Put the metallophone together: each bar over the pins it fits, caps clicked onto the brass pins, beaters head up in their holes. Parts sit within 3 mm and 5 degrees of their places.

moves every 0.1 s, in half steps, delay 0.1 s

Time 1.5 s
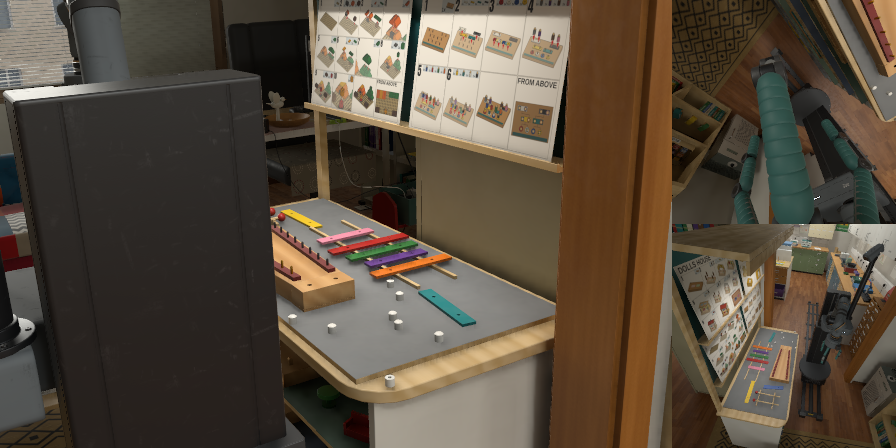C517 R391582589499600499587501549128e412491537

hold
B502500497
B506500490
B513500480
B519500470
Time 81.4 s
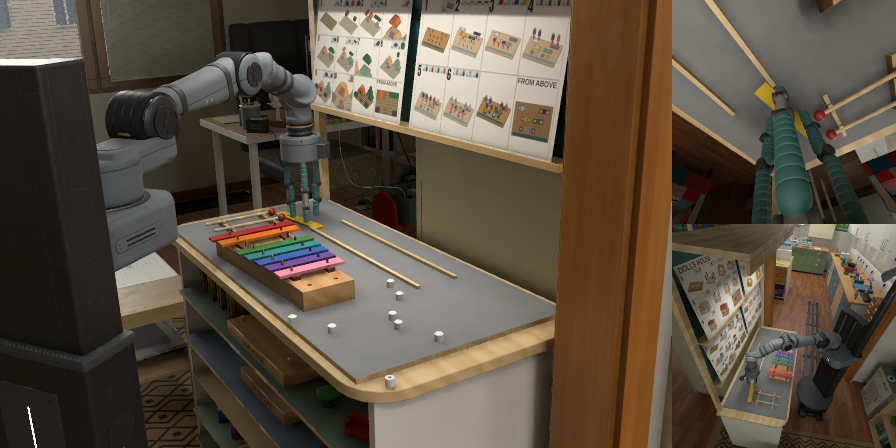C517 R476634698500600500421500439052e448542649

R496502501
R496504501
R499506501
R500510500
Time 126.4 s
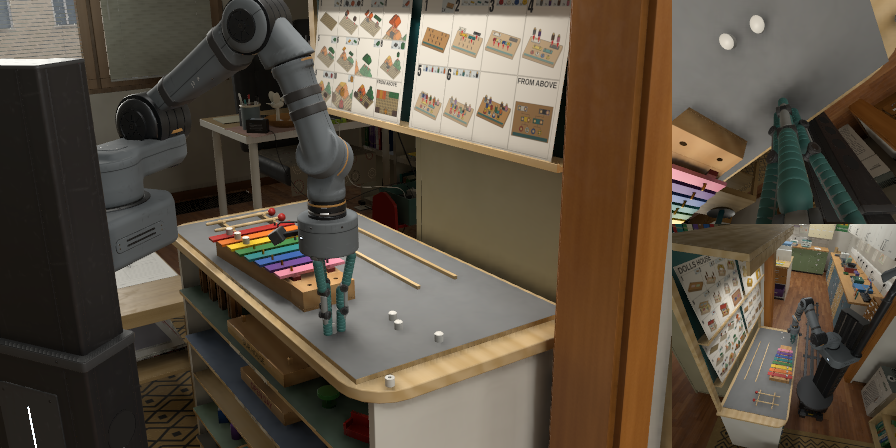C517 R495639545500600500549500413014e470513558

hold
hold
hold
R500488500
R498476504
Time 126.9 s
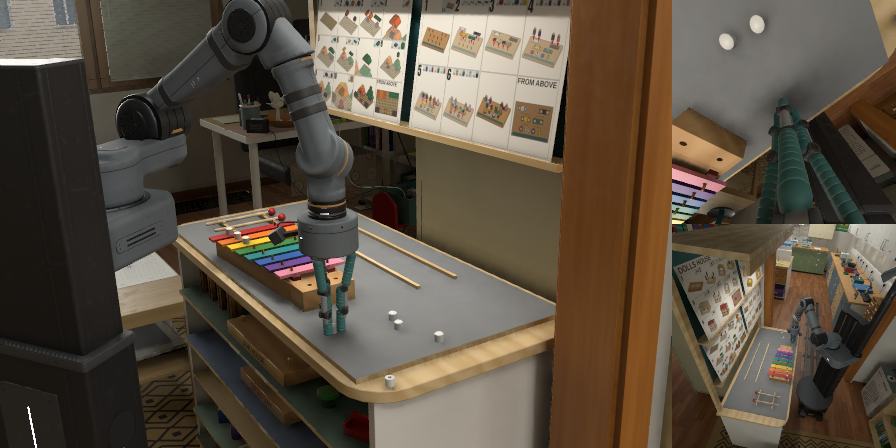C517 R495638545500600500549500413013e470512558

R491472516
R484472533
R471468558
R457464581
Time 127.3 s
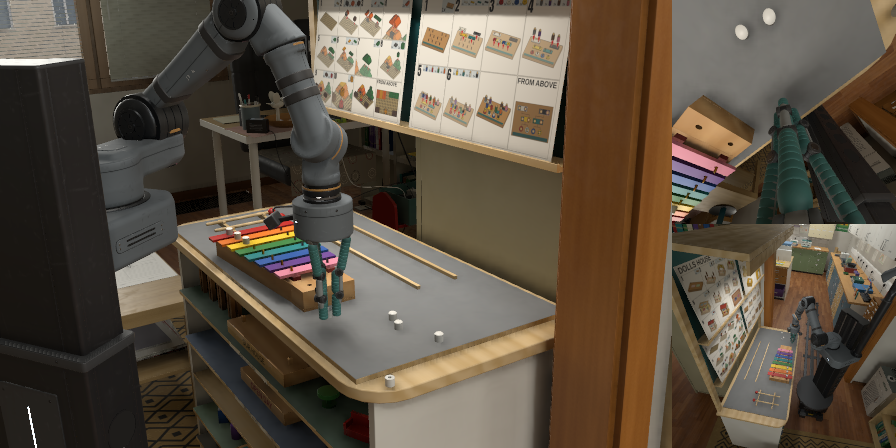C517 R491631553500600500549500413013e464506565

R451464592
R450468594
R450474594
R450478594
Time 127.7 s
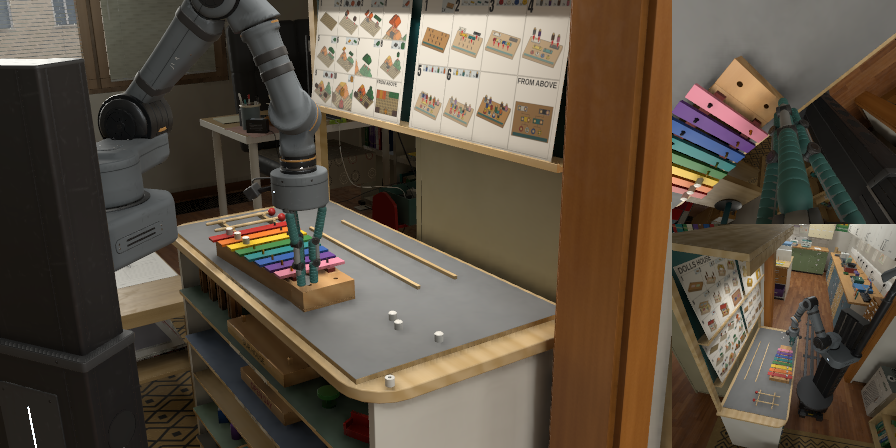C517 R482625571500600499549499413013e455500576

R447482593
R445486595
R445490595e445490555
R445492595e445496552
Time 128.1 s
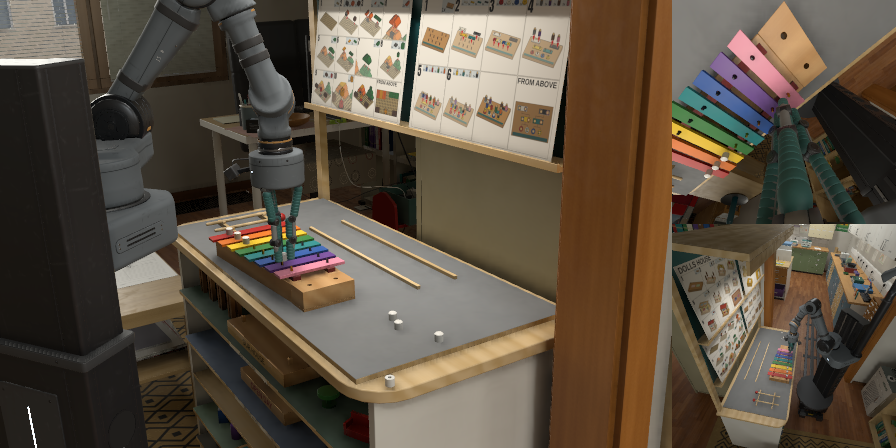C517 R468621594500600499549499413013e440495592

R444496593
R445502592
R453504580
R467504562503500500500
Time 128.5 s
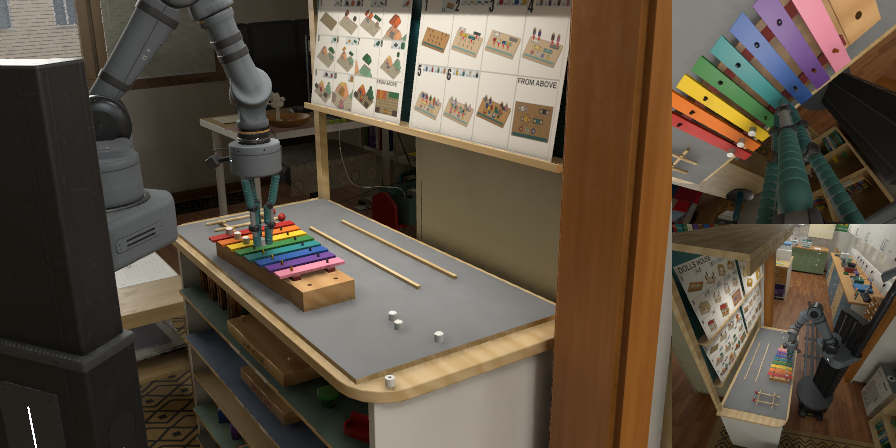C517 R456620613500600499549499413013e430495603

R479504540
R490502522
hold
R500500503
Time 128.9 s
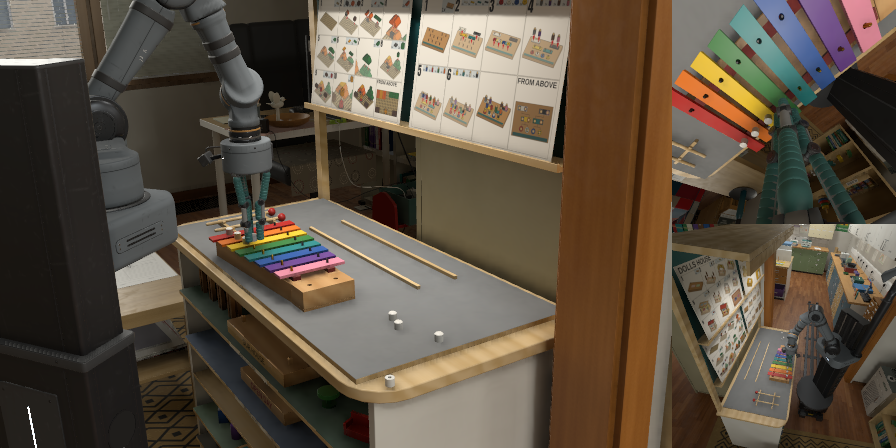C517 R453621619500600500549500413013e428496606

hold
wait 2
R501502499
R501506499
R501508499
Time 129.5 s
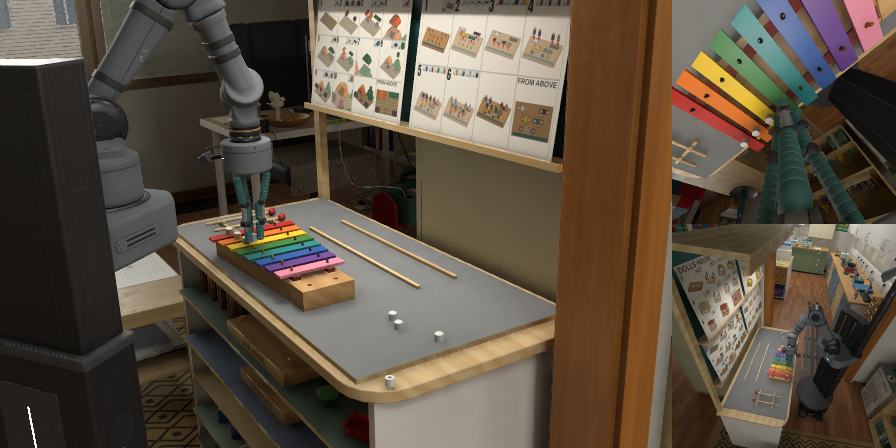C517 R453621619500600500549500413013e428496606

R500510500
R499510501
R500510500
R500510500
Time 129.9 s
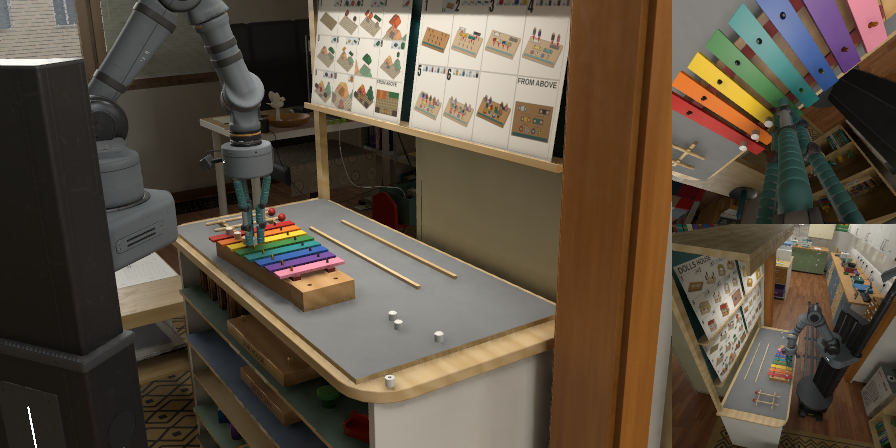C517 R453623619499600500549500413013e429497607

R500510500
R500510500
R501510501
R501512501
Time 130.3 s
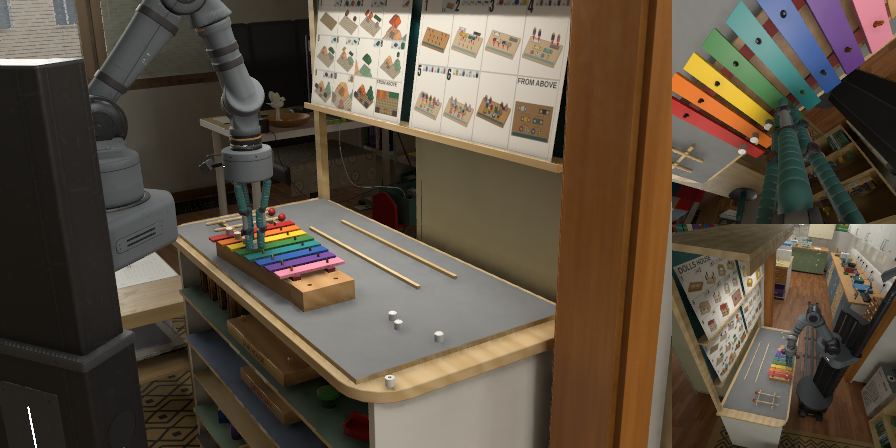C517 R453625619500600500549500413013e431499607

R501510501
hold
hold
R501504501
R501498501
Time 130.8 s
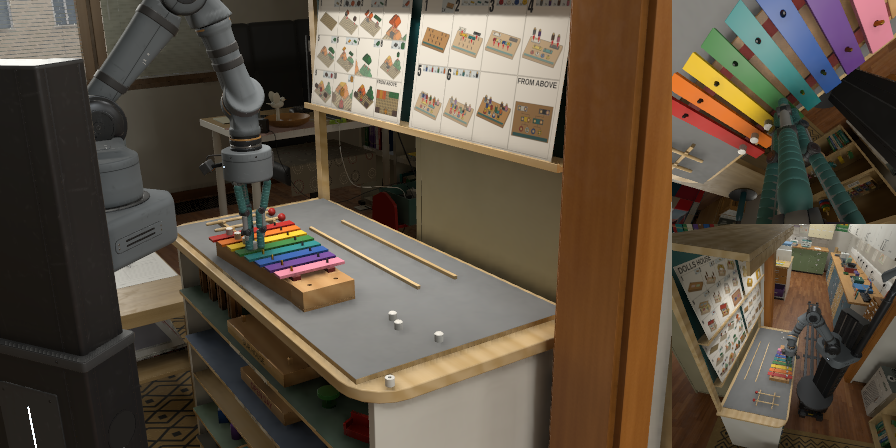C517 R453625619500600500549500413013e431499608

hold
hold
R501498501501500499510
hold
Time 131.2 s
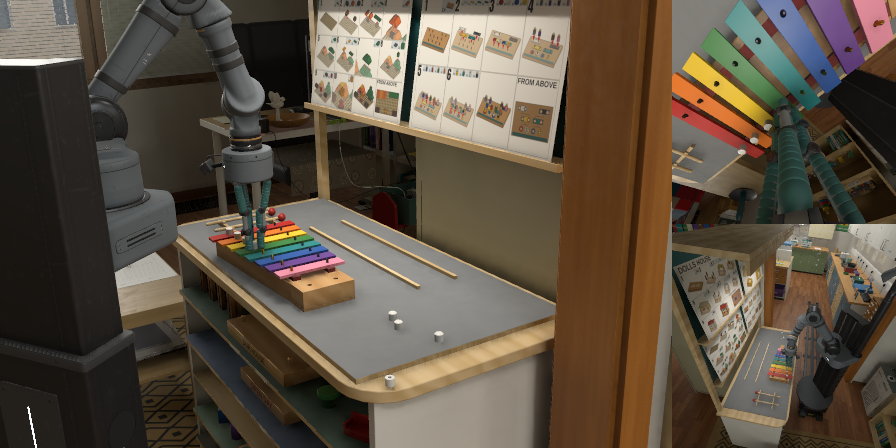C517 R453625619499600500549500413013e431499607

hold
hold
hold
hold
R500486500
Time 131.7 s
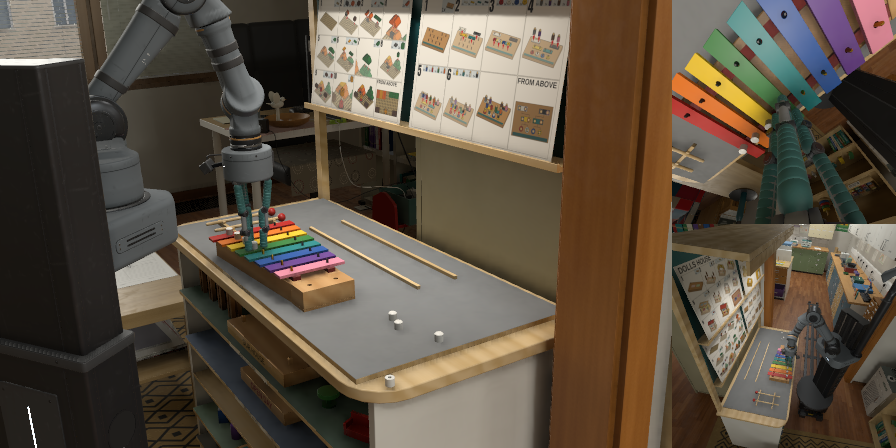C517 R454625620500600500549500413024e430498607

R501474499
R508474490
R519480483
R544486463
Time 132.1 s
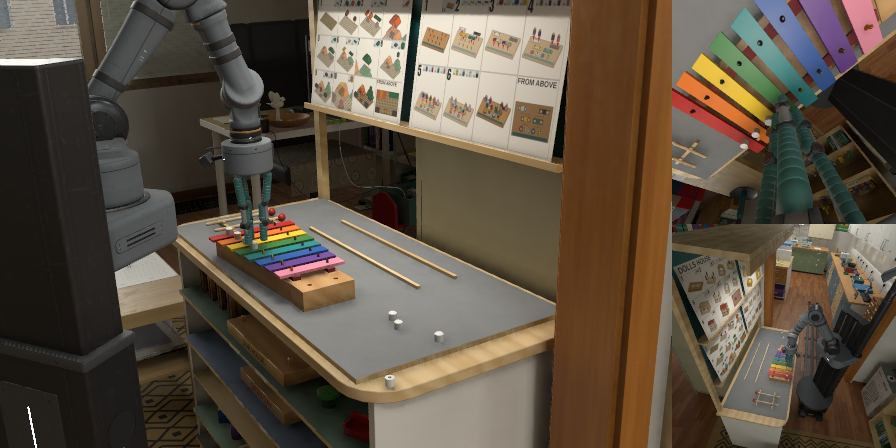C517 R454621619500600500549500413024e428496605

R567488443499500501500
R580494431
R582502429
R579508429
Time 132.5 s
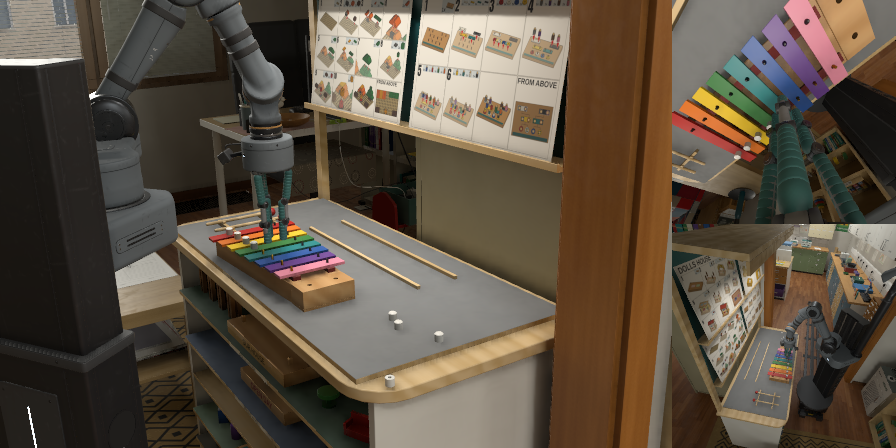C517 R470618606499600500549501413024e440496597

R579512429
R578516428
R576518426
R576520426e556530458
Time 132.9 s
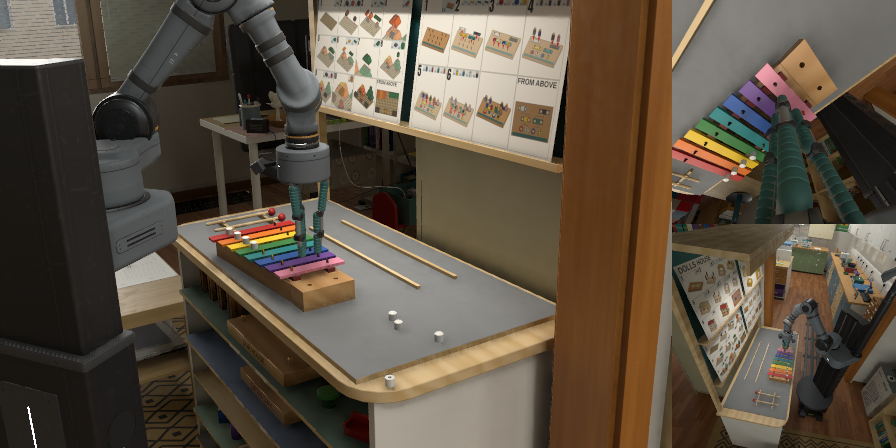C517 R487621590499600500549501413024e455500588

R575524428
R573526426
R573528426
R573528426
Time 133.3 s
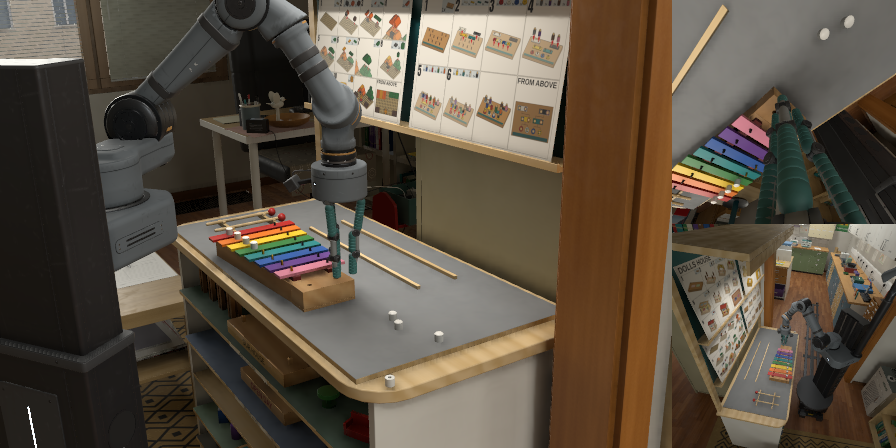C517 R504627574499600500549501413024e470508577

R572528430
R560524441
R546518453
R530510470
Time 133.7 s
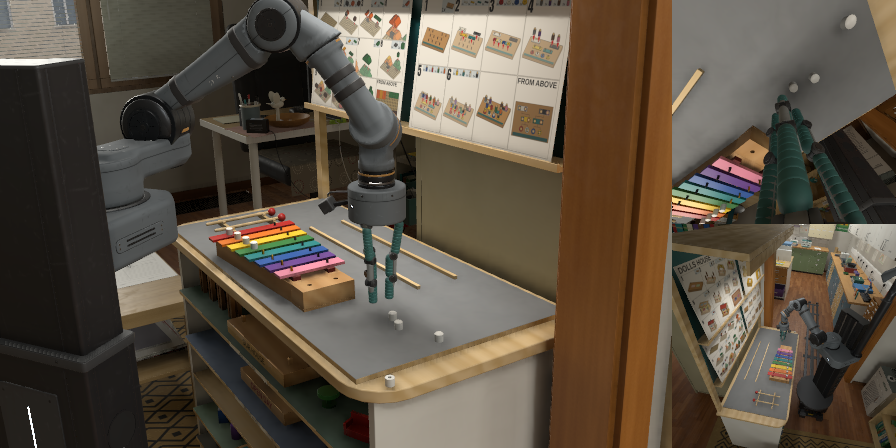C517 R517632560498600500549501413024e479514570

R516504485
R507502496
hold
hold
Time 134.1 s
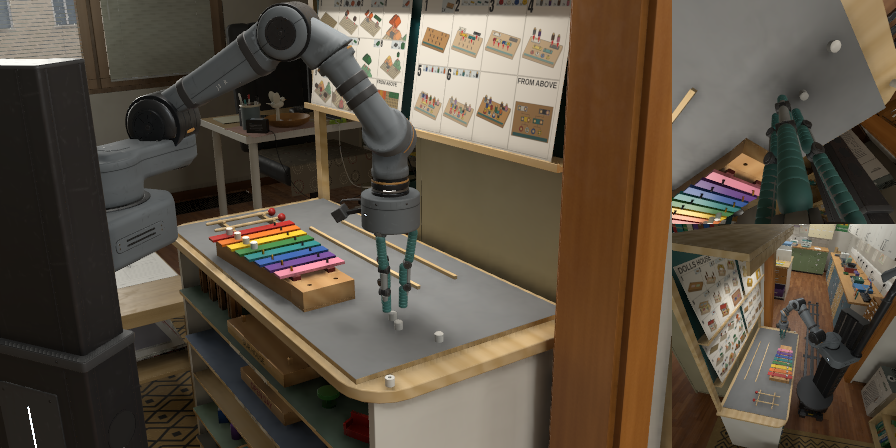C517 R522633556499600500549501413024e482517566

hold
hold
R500502500
R500504500
R503506500
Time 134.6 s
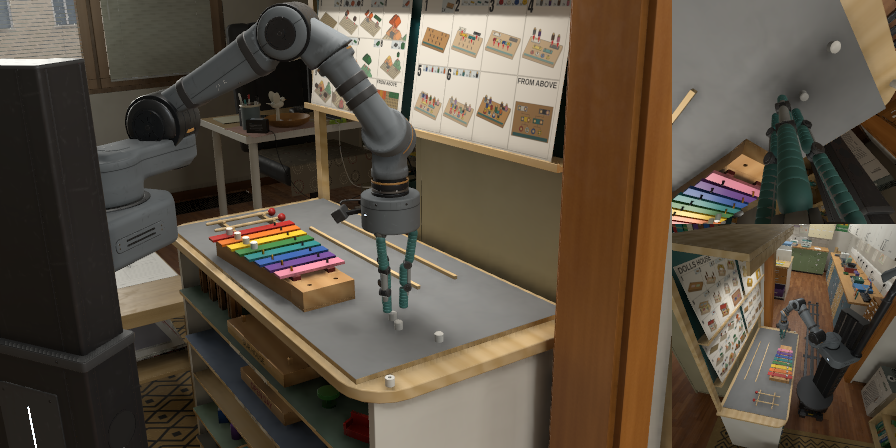C517 R521634556500600500549500413024e482517566

R503508500
R500512500
R500512500
R500510500
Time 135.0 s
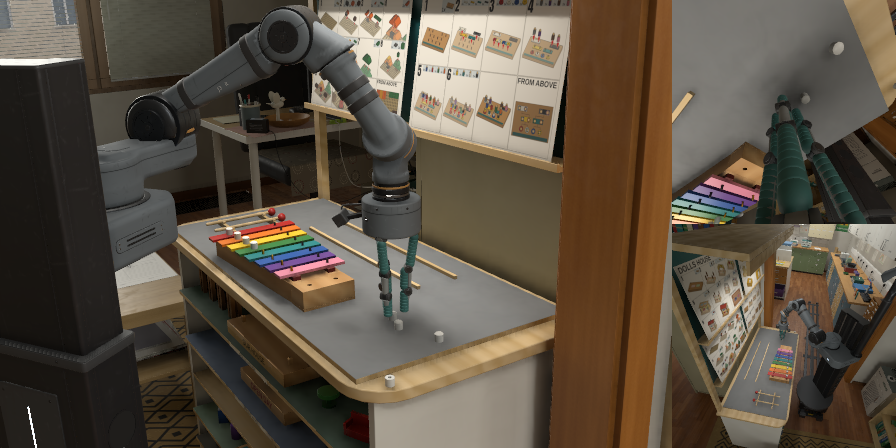C517 R522636556500600500549500413024e483519566

R500510500
R500510500
R500510500
R500508500
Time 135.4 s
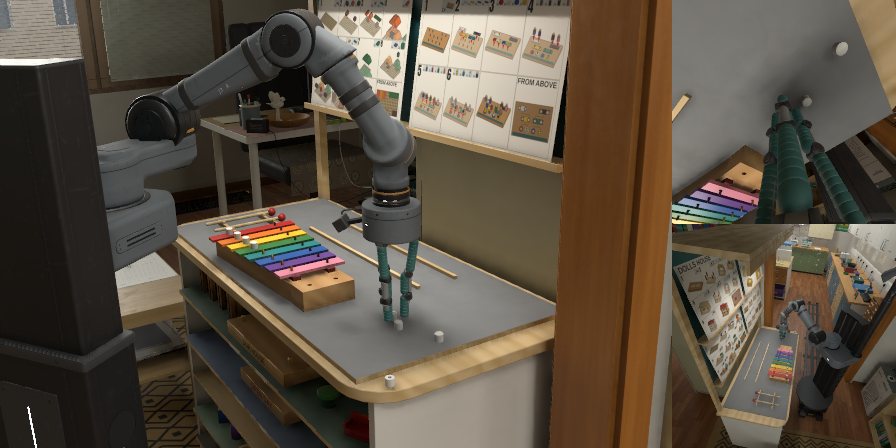C517 R522638556500600500549500413024e484520566

hold
R500502500
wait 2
R500500500500500500484
hold
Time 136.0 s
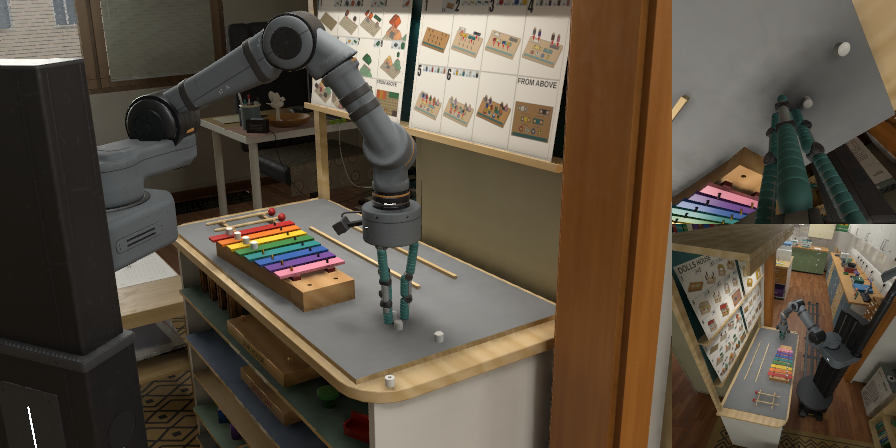C517 R522639556500600500549500413024e484521566

hold
hold
hold
hold
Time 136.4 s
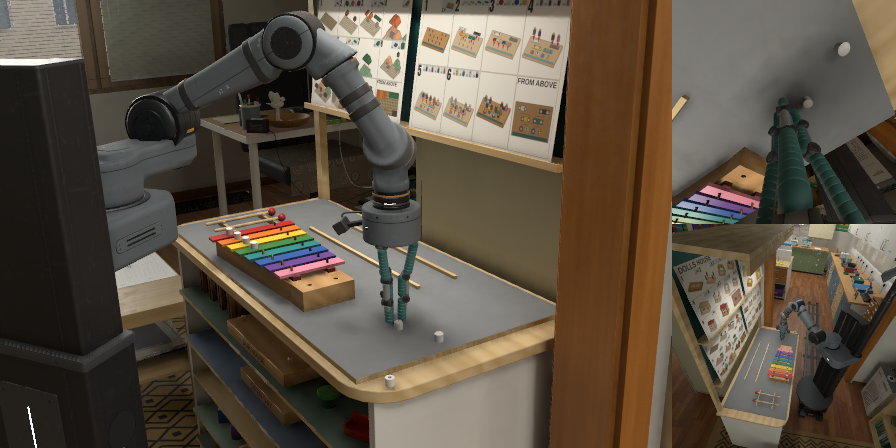C517 R522639556500600500549500413014e484521566

hold
hold
hold
hold
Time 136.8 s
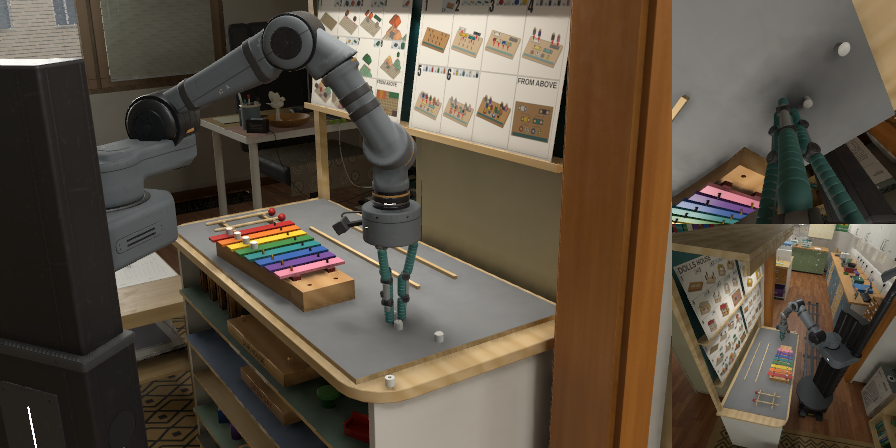C517 R522639556500600500549500413013e484521566

R499488501
R497476503
R488474511
R476476521
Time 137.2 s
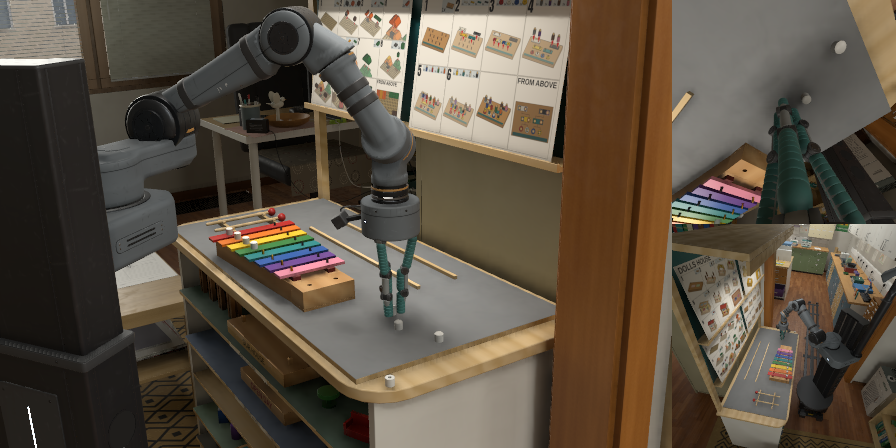C517 R521636557500600500549500413013e483519566

R454472544
R434468562
R424470571
R422474572
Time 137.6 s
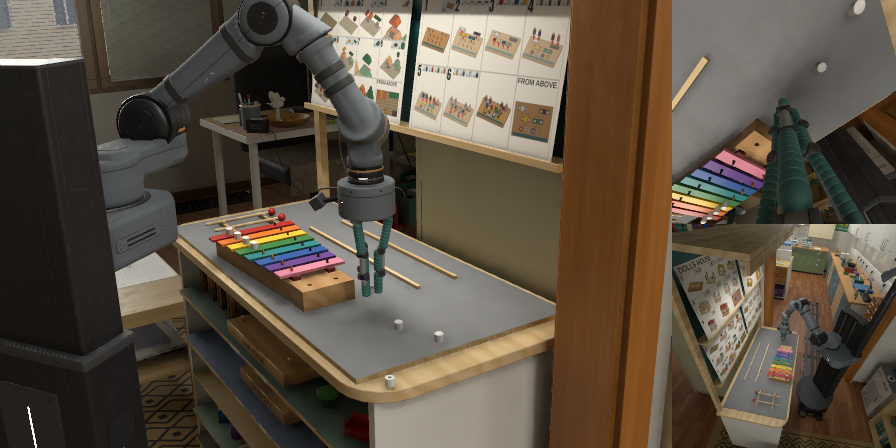C517 R508628569501600500549500413013e471509576

R424478574
R424480571
R421482571
R420484572
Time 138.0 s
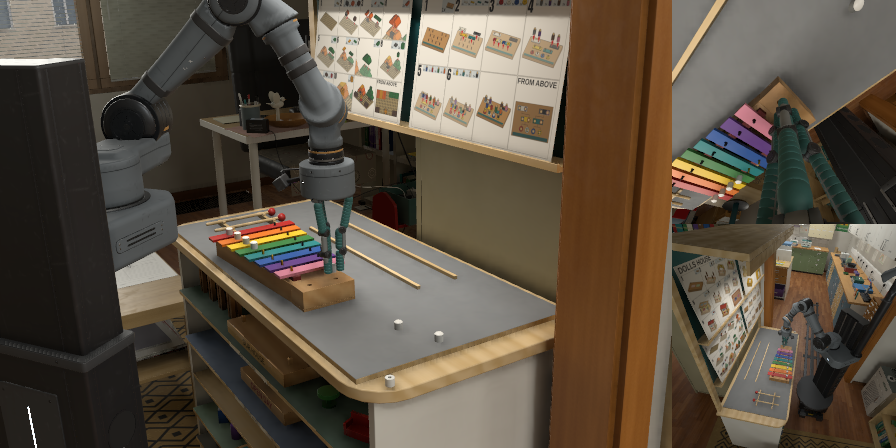C517 R493624583500600500549500413013e460503584

R421486571
R418490571
R417494569
R419496565
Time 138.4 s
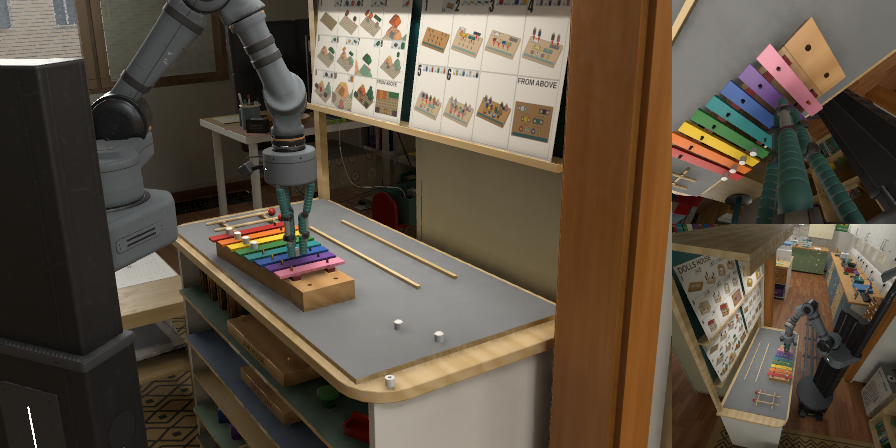C517 R472621601500600500549500413013e442497596

R431498554e446494530
R447500542e455500522
R466500528e475500514
R481500515
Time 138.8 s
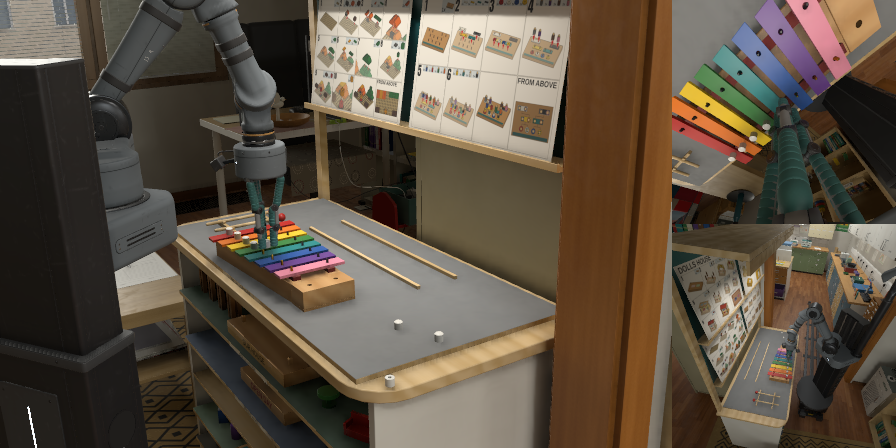C517 R460621610500600500549500413013e434496600

R493500507
hold
hold
hold
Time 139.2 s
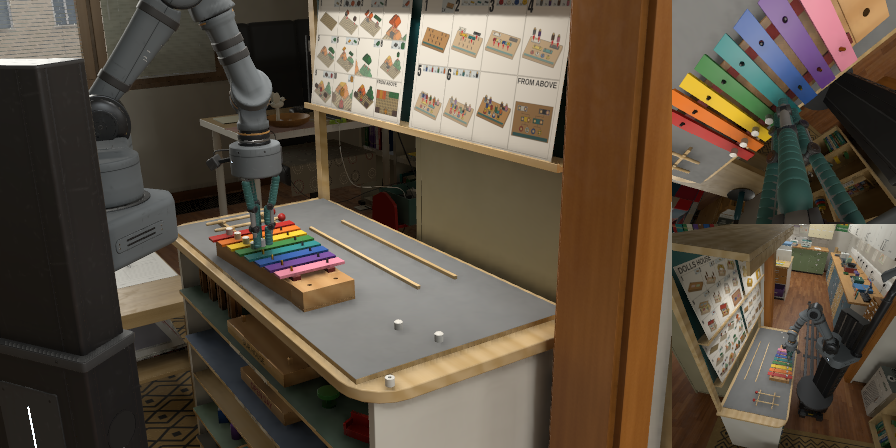C517 R459621611499600500549500413013e432496601

hold
R501502499
R503504500
R501508501
R500510500
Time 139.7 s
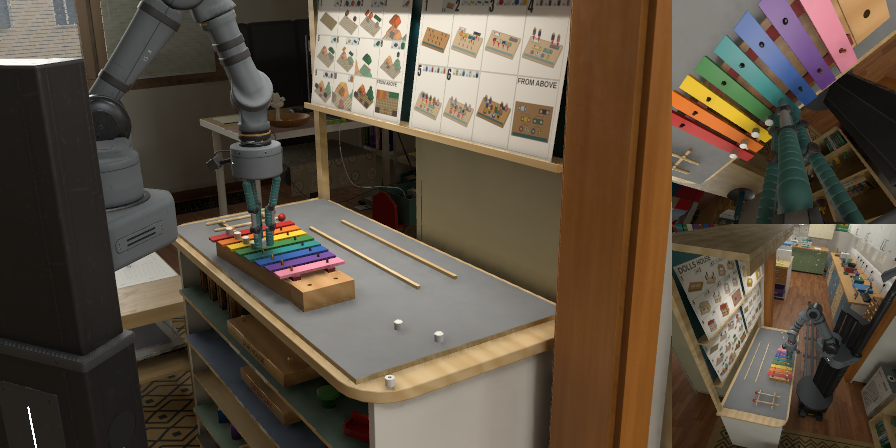C517 R459622611499600500549500413013e433496602

R500510500
R500510500
R500510500501500499500
R500510500
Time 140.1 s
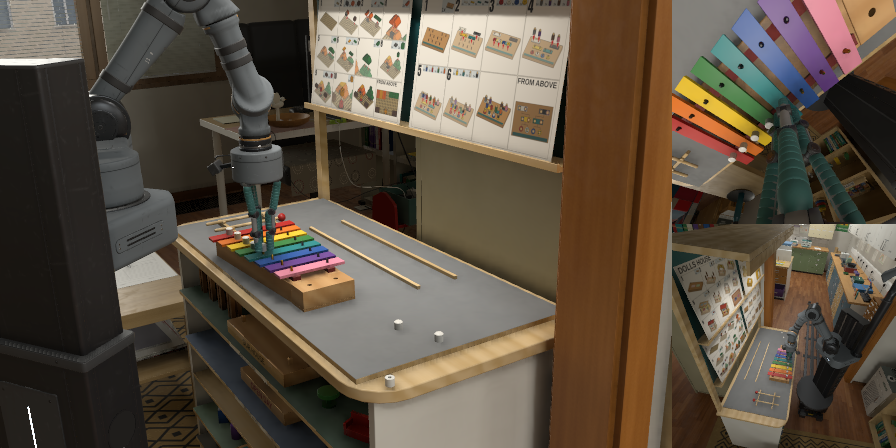C517 R459624611499600500549500413013e434497602

R500510500
R500510500
R500510500
hold
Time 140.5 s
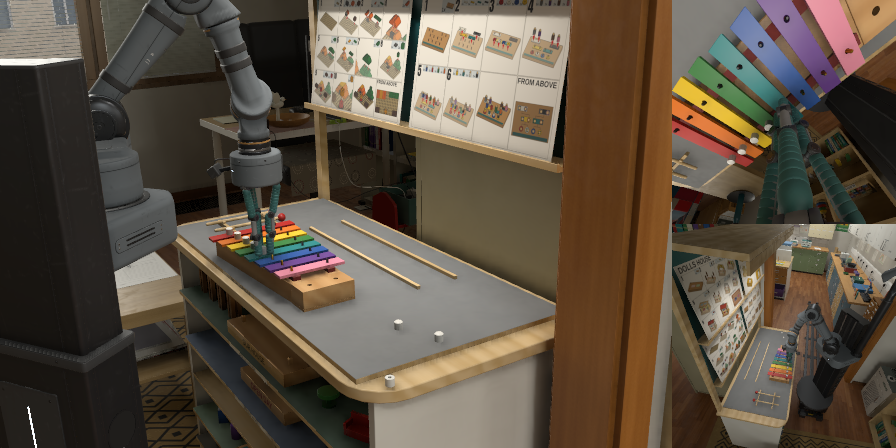C517 R459625611500600501549500413013e435498602

hold
R501504501
R501498501
hold
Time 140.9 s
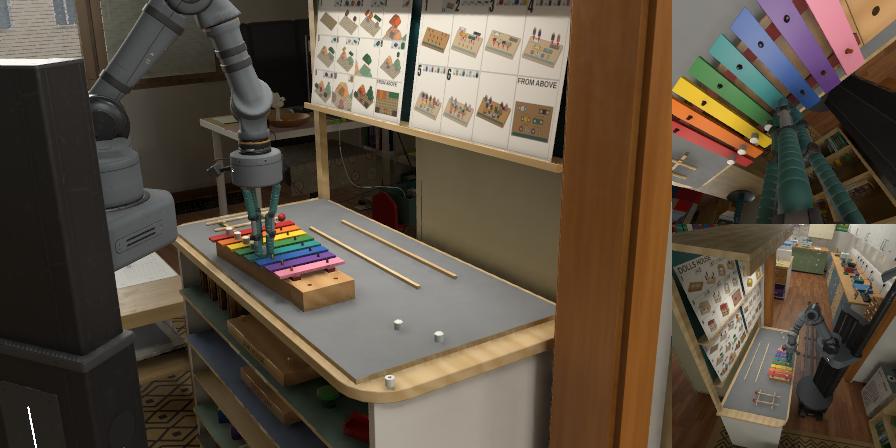C517 R459625611500600500549500413013e435498602

hold
R501498501500500500510
hold
hold
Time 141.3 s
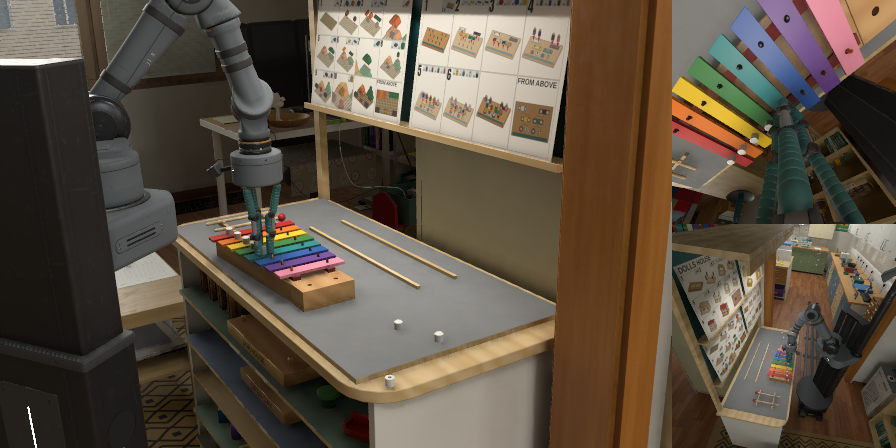C517 R459625611500600500549500413018e435498602

hold
R499500499
hold
hold
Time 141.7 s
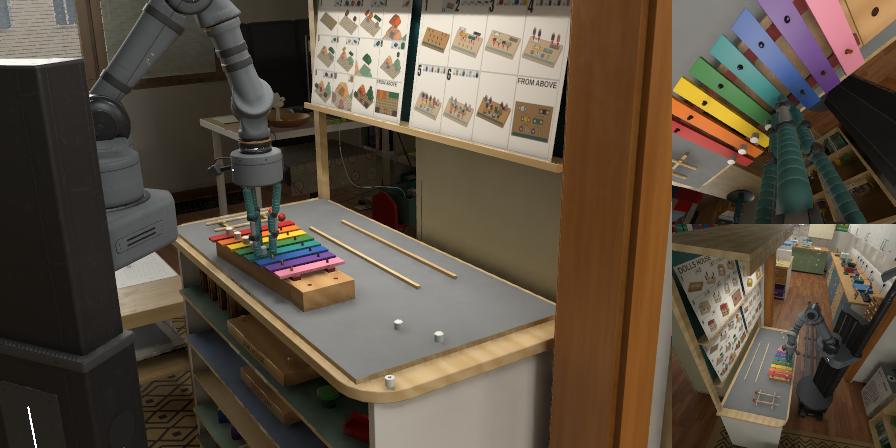C517 R459625611500600500549500413024e435498602

R500486500
R501474499
R507474493
R518480484
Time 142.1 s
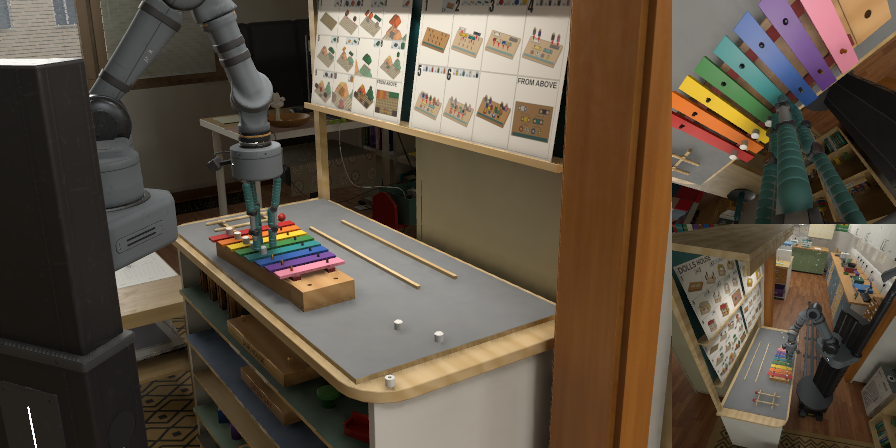C517 R459621611500600500549500413024e433496601

R543486464
R564488443
R573496432
R576506429
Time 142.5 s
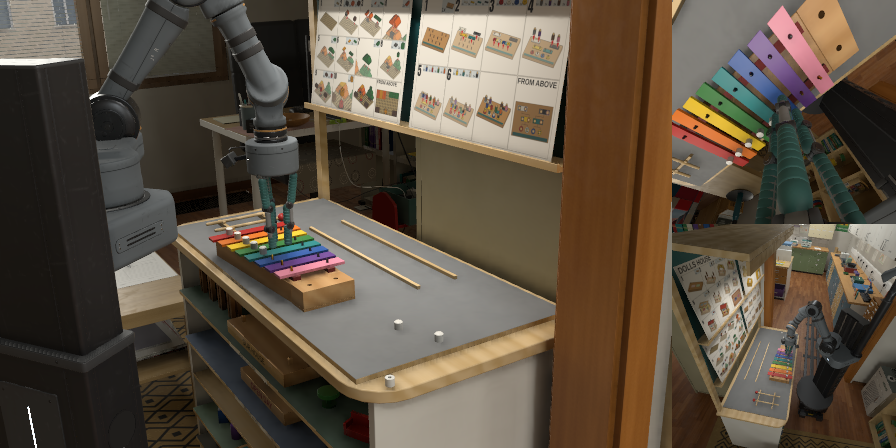C517 R470618602500600500549500413024e437495597

R575514428
R576516426
R573520426
R572524427
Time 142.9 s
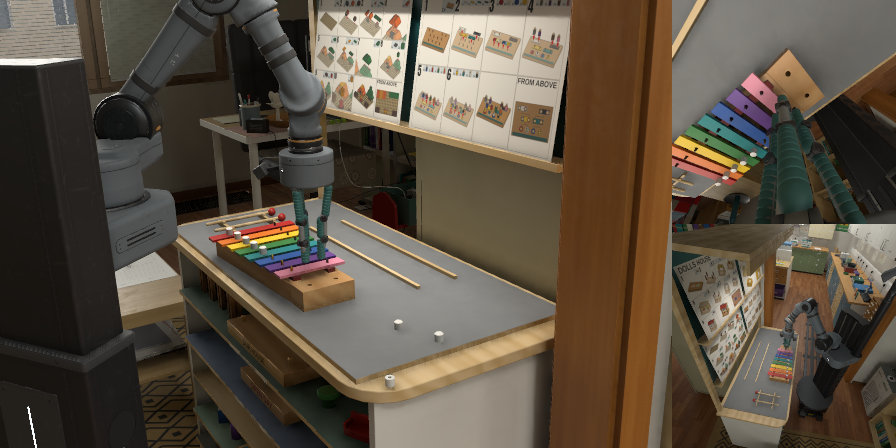C517 R489622583499600501549501413024e455500585

R571526426
R569528427
R569528424
R569526424
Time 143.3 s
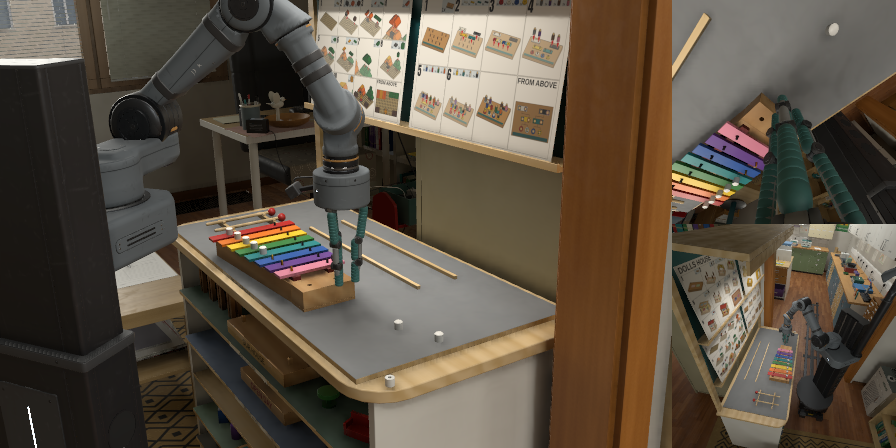C517 R504628567499600500549501413024e470508574

R569524424e549542450
R569520427
R560514438
R547510450
